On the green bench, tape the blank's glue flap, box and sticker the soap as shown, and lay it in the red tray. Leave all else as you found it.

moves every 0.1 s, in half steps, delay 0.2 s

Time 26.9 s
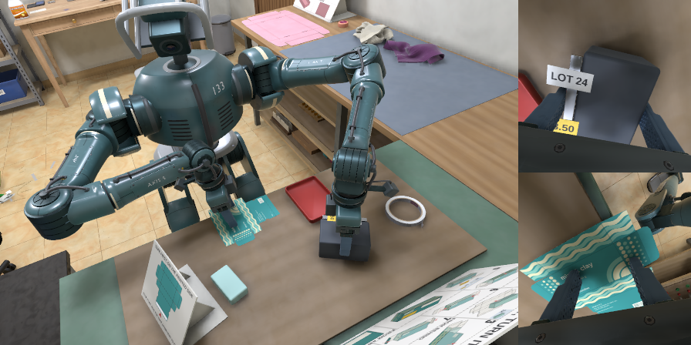C542 R466672398521598503484501599061e390617359 L533665369500600500482500402080e554595440

R551466464496546494500 L500500502
R570468446494564492500 L500490502
R578470437492576490500 L498474502
R584468435490582488500 L500452502500500502500
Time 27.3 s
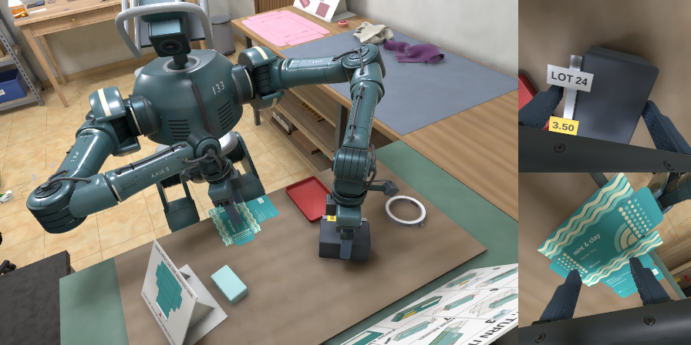C542 R473664392523597496508502600061e393612359 L533665369500600500482500402097e553595440

R584470435490582488500e575470519 L502440500502500508500
R582468433490582490500e579466525 L508452496503500522500
R580468433490582490500 L514472492507500536500
R580468435490580488500 L520486493508500544500
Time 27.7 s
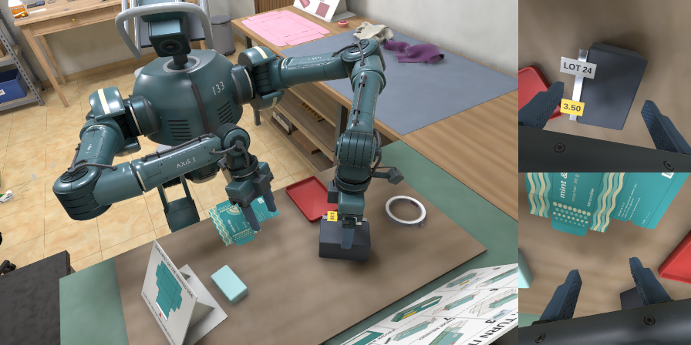C542 R490657379522595476562505578061e407607361 L533654369496600501482500402097e553593442

R574472441492576488500 L518490493508500544500
R558476452492562490500 L512492494505500536500
R541484465494542494500 L508494496503500524500
R521492483496522496500 L504496498502500512500
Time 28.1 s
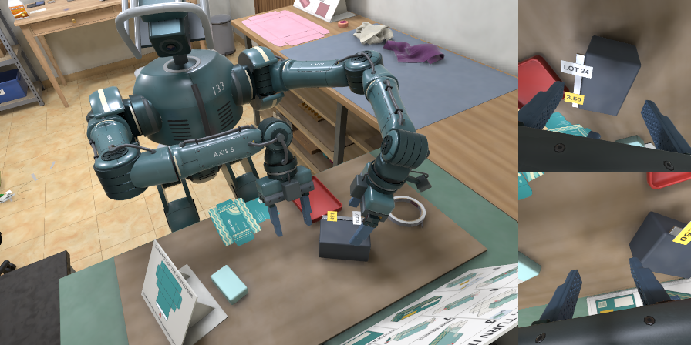C542 R506651366511592462595501532061e425603369 L537651368466594506482500402097e555599440

L500498498
R500498498
hold
hold
